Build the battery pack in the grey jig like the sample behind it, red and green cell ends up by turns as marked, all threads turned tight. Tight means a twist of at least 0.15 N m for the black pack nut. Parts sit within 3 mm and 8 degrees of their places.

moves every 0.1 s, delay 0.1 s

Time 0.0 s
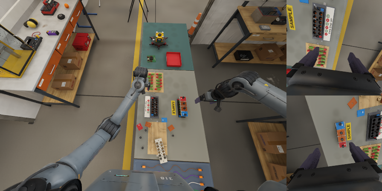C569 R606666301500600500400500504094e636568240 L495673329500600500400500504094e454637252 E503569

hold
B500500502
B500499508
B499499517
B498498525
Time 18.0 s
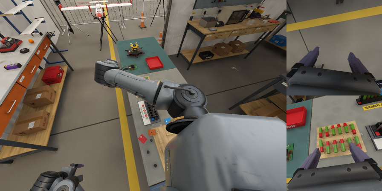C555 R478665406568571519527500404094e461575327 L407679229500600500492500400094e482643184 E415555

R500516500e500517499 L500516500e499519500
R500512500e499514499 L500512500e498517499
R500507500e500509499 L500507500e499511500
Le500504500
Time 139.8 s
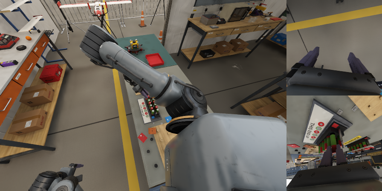C555 R511656356561571464551500586017e466543329 L409678232500600500492500400094e484641187 E415555

hold
R499502500
R499505500
R500508500
R500509500
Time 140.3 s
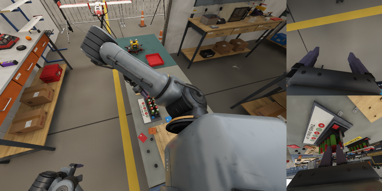C555 R511658356561571464550500586017e466544330 L409678232500600500492500400094e484641187 E415555

R500511500
R500511500
R500507500
hold
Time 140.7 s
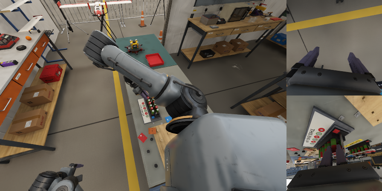C555 R511662356561571464551500586017e466548331 L409678232500600500492500400094e484641187 E415555

hold
R500501500500500500510
R500501500500500500505e502498502
hold
hold
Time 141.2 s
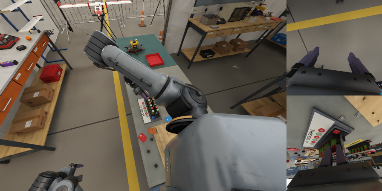C555 R511663356561571464550501586026e466547332 L409678232500600500492500400094e484642187 E415555

R498496501
R494489504
R490482506
R489475507
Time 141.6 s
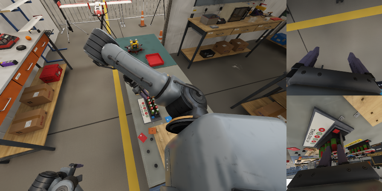C555 R509659357561571464551500586022e467544331 L409677232500600500492500400094e484641187 E415555

R492474505
R495479502
R498487500500500500500
R500495500
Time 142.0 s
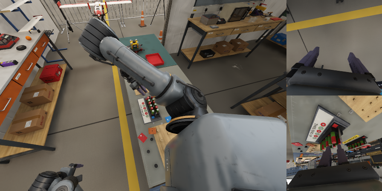C555 R506649358561571464551500586022e468537328 L409677232500600500492500400094e484641187 E415555

hold
hold
hold
hold
B502503497
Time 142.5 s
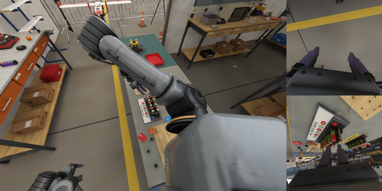C555 R506649359561571464551500586022e468537328 L409677232500600500492500400094e484641187 E415555

B507508491
B513513485
R498500499 B518518479
B522523473
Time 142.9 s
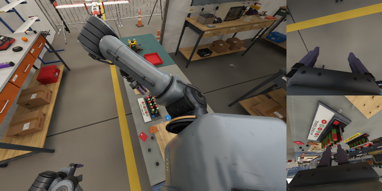C556 R505648356560571463552500585022e467536326 L406677231500600500491500400094e481641186 E415555

B527528468
B531532463
B535535458
B539538453
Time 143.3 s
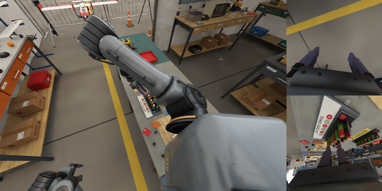C555 R498648357559571462554500584022e459536328 L397676234500600500489500401094e470640187 E415555

B542541450
B545544447
B547546445
B549548443
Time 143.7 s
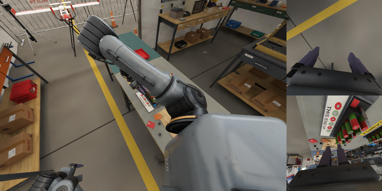C556 R505651354559571461555500584022e465539325 L401680232500600500487500401094e474643184 E415555

B550548441
B551549440
B551549440
B551549441
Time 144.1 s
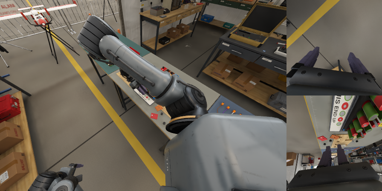C555 R505649355558571459557500582022e465537328 L398678236500600500485500401094e470641187 E415555

B549547443
B547546444
B545544447
B543541450
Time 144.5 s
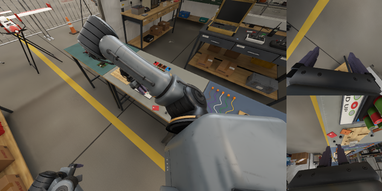C555 R502644359559571461555500584022e463532330 L398672237501600500487500401094e471636189 E415555

B539538454
B535535458
B531532462
B527528467
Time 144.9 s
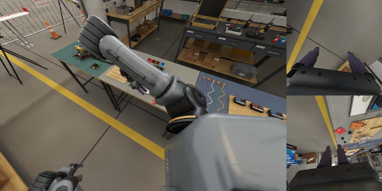C555 R503649356560571462553500585022e465537327 L403677232500600500490500401094e477641186 E415555

B522523473
B517518479
B513513485
B508508491
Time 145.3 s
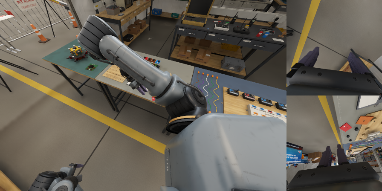C555 R503652360560571464551500586022e465540330 L405680234500600500492500400094e481644189 E415555

hold
hold
R503500502500500500540
R512503505501499504540
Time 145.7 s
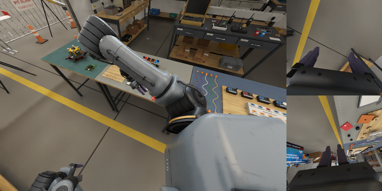C555 R505649358561571464551500586022e467537327 L407677231501600500492500400094e482641187 E415555

R523506509502498508540
R536509513503496511540
R545511517504495513539
R548512518504495514500
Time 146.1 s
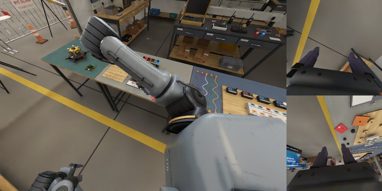C555 R520653363550581470546504589060e468539330 L407677231500600500492500400094e482641186 E415555

R548512519504495514500e518505530
R547511519505495514500
R548511519505494514500
R548511519506494514500
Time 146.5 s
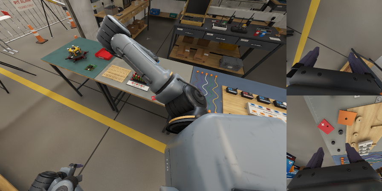C555 R540656375533592479537507592070e477541349 L406676235500600500492500400094e481640190 E415555

R548511519506494513500
R547511519506494513500
R546511519506494513500
R547510519507494513500
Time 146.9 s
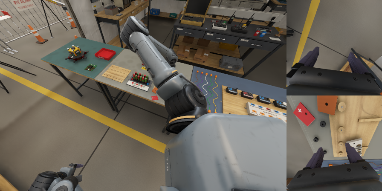C555 R562663380515598490527506596070e497548362 L407677231500600500492500400094e482641186 E415555

R547510519507494513500
R547510519507494513500
R545509518507494512500
R534507514506495510500
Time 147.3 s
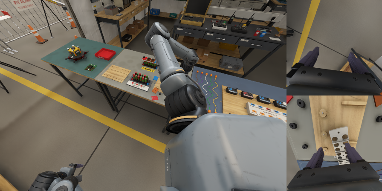C555 R579665391499600500519501598070e516554375 L406676235500600500492500400094e481640190 E415555

R522505509504497507500
R511503505
R505502502501499501500
R502501501
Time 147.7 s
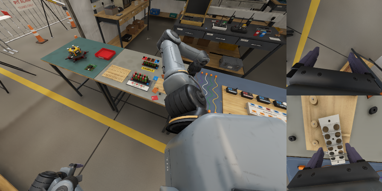C555 R588667394490599504515497599070e532562378 L405676235500600500492500400094e481640190 E415555

R501500501
hold
hold
hold
R498509501
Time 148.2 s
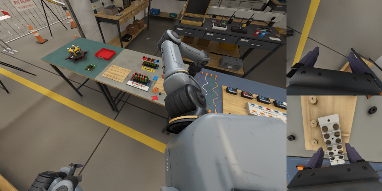C555 R588667394490599504515497599070e533562378 L405676235500600500492500400094e481640190 E415555

R496518502
R496519501500500501500
R498514500
R499508500
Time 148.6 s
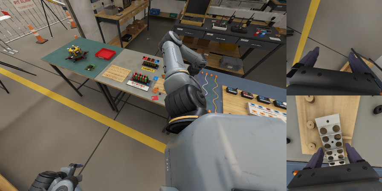C555 R588676392489599504514497599070e536566375 L407677231500600500492500400094e482641186 E415555

hold
hold
R500500500501500500460
R501500500500500500460
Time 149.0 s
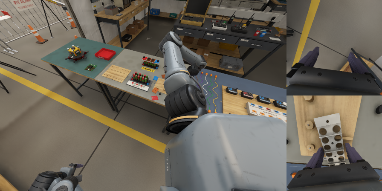C555 R588676392489599505514497599070e536566375 L407677231500600500492500400094e482641186 E415555

R500500500500500500460
hold
hold
R500500500500500500460
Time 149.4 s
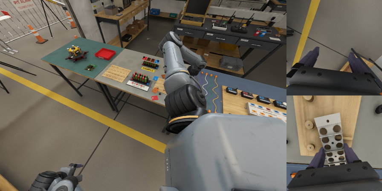C555 R587675395489599505515496599059e535564378 L406676235500600500492500400094e481640190 E415555

R500500500500500500490
R500500500500500500490
R500500500500500500490
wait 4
R500488500
R498476501
R486470504499501500500
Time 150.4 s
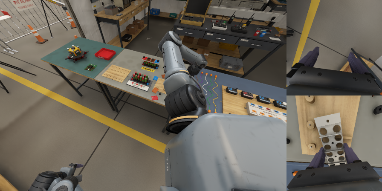C555 R586670395489599505515496599059e533562378 L406676235500600500492500400094e481640190 E415555

R473470507499503499500
R462474511499503499500
R456480512499503499500
R455484512499504499500
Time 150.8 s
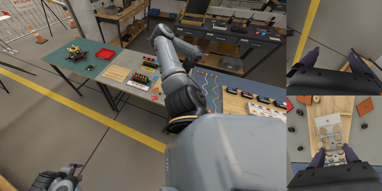C555 R572660396491600505519497598059e518554371 L407677231500600500492500400094e482641186 E415555

R454486512499504499500e467477486
R453488513499504498500e469478484
R453489513499504498500
R453490513499504499500
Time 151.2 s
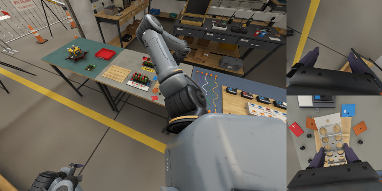C555 R552654402494600503525498597059e504545364 L407678231500600500492500400094e482641186 E415555

R453491513499504499500
R453492513499504499500
R453493513499504499500
R452494513499504499500
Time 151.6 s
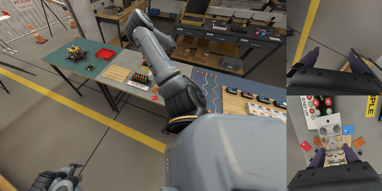C555 R531651407496600502531499595059e494540358 L407677231500600500492500400094e482641186 E415555

R452495513499504498500
R452497514500504498500
R452498514500504499500
R453501513500504499500e495499496
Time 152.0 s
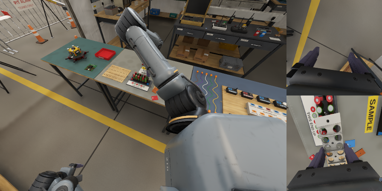C555 R509649413498600501537500593059e488539353 L407677231500600500492500400094e482641186 E415555

R457504512500503499500
R469508508500502499500
R483511504
R493509502500501500500
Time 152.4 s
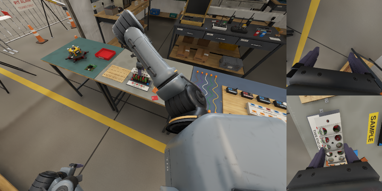C555 R495653417500600501540499592059e487541353 L407677231500600500492500400094e482641186 E415555

R497504501
R499501501
hold
hold
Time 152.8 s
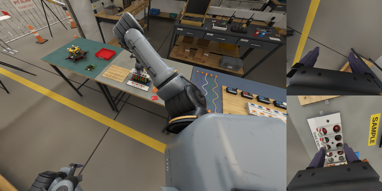C555 R494654417500600501541499591059e487542353 L407677231500600500492500400094e482641186 E415555

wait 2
R500503500
R500507500
R501510499
R501511499
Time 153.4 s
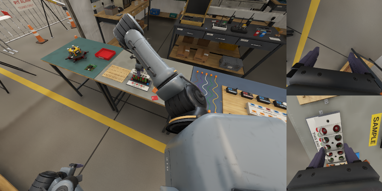C555 R495656417500600501541499591059e487544354 L407677231500600500492500400094e482641186 E415555

R500513500
R500514500
R500509500
hold
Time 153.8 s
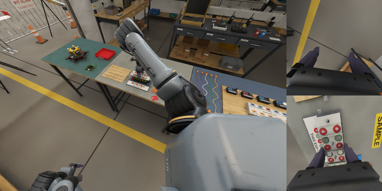C555 R495661417500600501541499591059e487547355 L407677231500600500492500400094e482641186 E415555

hold
R500501500500499500510
R500501500500499500507
hold
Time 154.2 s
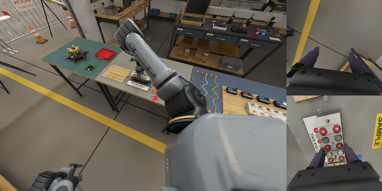C555 R495661417500600501540499592059e487547355 L407677231500600500492500400094e482641186 E415555

hold
hold
hold
R500497500
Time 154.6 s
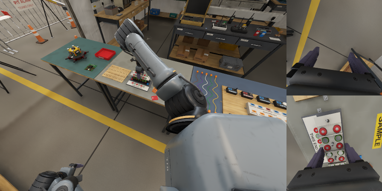C555 R495662417500600501540499592066e487547355 L407677231500600500492500400094e482641186 E415555

R500488500
R501477500
R505466501
R512459503500500500496
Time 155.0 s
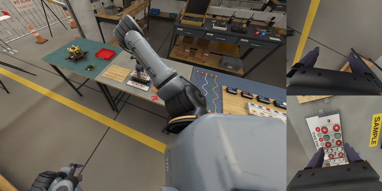C555 R496652417500600501540499592066e487541353 L407677231500600500492500400094e482641186 E415555

R522461506
R533470508499499500500
R540488510
R543507511e522507518
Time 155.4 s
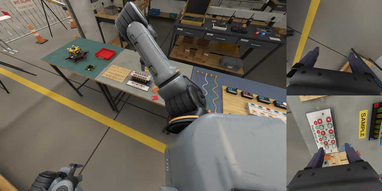C555 R509640421500600500539500592062e493536354 L407677231500600500492500400094e482641186 E415555

R540522510500499500500e521515520
R536532508e519521520
R530538507
R524541506
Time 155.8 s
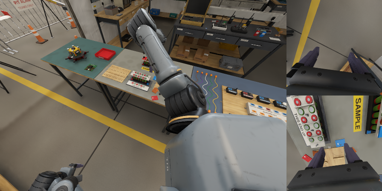C555 R523650424500600500538500592062e500541361 L407677231500600500492500400094e482641186 E415555

R520543506
R517541505501499500500
R513532503
R508521502
